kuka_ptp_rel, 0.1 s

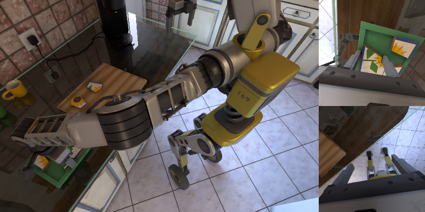R joints 116 10 -83 95 -63 98 -92, 340 31 1128, 0 0 -100, 0 -100 0, 110. L joints 36 121 -74 83 -57 62 -105, 158 673 934, 0 0 -100, 89 45 0, 64. Torso joints 399. Base. Camera -189 540 1551, 45 -36 -82, -59 -81 3

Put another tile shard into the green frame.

L: PTP_REL {A1 0.01, A2 0.10, A3 0.05, A4 0.03, A5 0.03, A6 0.09, A7 -0.03}
L: GRIP(72.6)
